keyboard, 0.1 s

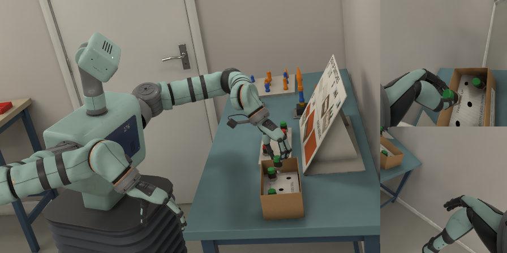R -183 604 887, 0 100 0, 93 0 -36, 81, tips 13 -10 103, 18 89 104, 4 90 105. L 127 676 1227, 0 100 0, -73 0 68, 16, tips 13 -25 104, 17 -54 105, 3 -53 105. Base. Camera 823, -8 39 92, 98 19 0

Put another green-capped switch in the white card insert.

L> x15
